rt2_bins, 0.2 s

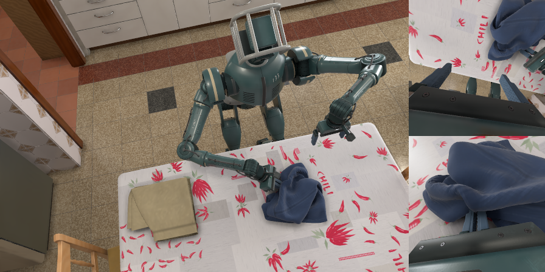R 512 -23 18, 30 62 -72, 91 -41 2, 5. L 441 176 241, 0 0 -100, 0 -100 0, 110. Base. Camera 997 -340 1404, -52 2 -85, 22 97 -11

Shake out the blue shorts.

0 124 119 134 128 128 128 255 128 128 128 128 128 128 0 128 128 128
